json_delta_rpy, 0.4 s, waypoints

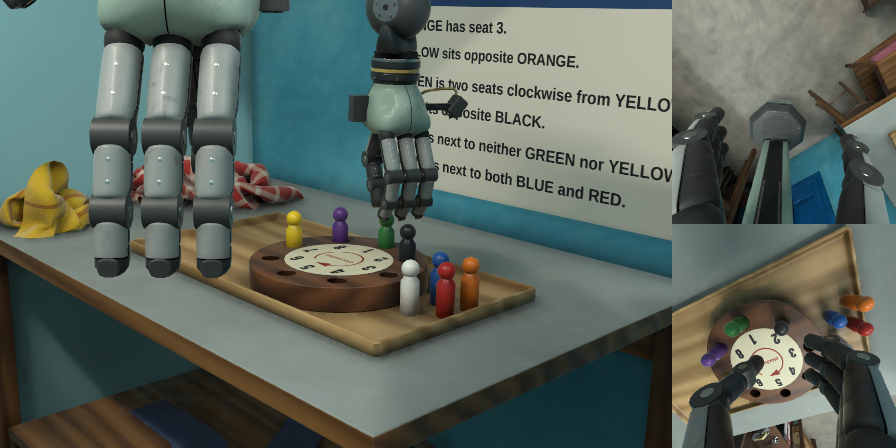R 344 -636 119, 2 -1 -100, -40 91 -1, 46, tips 0 -32 145, 23 31 147, 0 31 147, -23 31 147. L 484 -30 253, 0 0 -100, 0 -100 0, 126, tips 0 76 145, 23 -74 147, 0 -74 147, -23 -74 147. Camera 404 419 359, 1 -97 -25, -100 -1 1

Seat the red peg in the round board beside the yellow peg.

{"right": {"position": {"x": -62.4, "y": 104.6, "z": -22.5}, "rotation": {"roll": 0.1, "pitch": 0.5, "yaw": 15.8}, "thumb": {"thumb_x": 0.0, "thumb_y": 0.5, "thumb_z": -0.1}, "index": {"index_x": 0.0, "index_y": 0.1, "index_z": -0.1}, "middle": {"middle_x": 0.0, "middle_y": -0.1, "middle_z": -0.1}, "ring": {"ring_x": 0.0, "ring_y": 0.1, "ring_z": -0.1}}, "left": {"position": {"x": 0.0, "y": 0.1, "z": 0.1}, "rotation": {"roll": -0.1, "pitch": 0.0, "yaw": 0.1}}}
